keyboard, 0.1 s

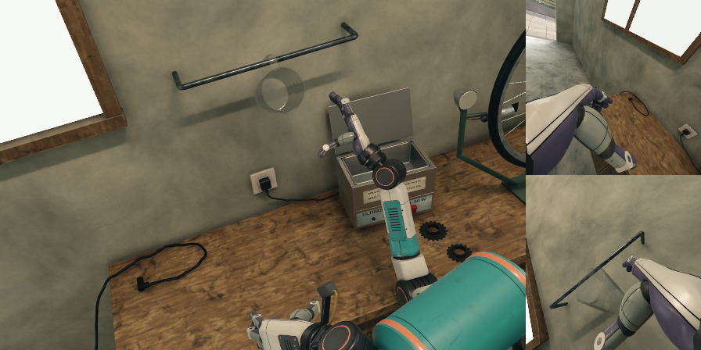R 35 759 1108, -96 -17 23, 28 -56 78, 93, tips 15 -37 105, 21 130 99, 4 132 103, -12 133 100, -32 124 77. L -85 770 543, 1 56 83, 99 -13 8, 93, tips 15 10 122, 21 -103 119, 4 -105 123, -13 -106 119, -28 -101 98. Camera 1220, -10 63 77, 99 16 0

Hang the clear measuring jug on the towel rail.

-
